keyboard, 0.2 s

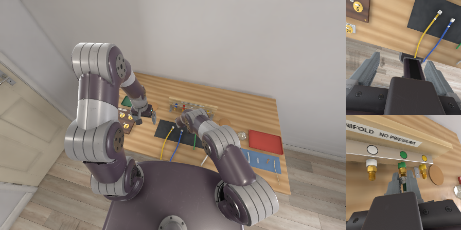R 183 865 553, 60 56 57, 77 -60 -21, 16. L -151 664 394, 0 100 0, 99 0 -15, 94. Camera 945, 0 84 54, 100 0 0

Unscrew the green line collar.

R> a2 f1 s1 k3 l11 x16
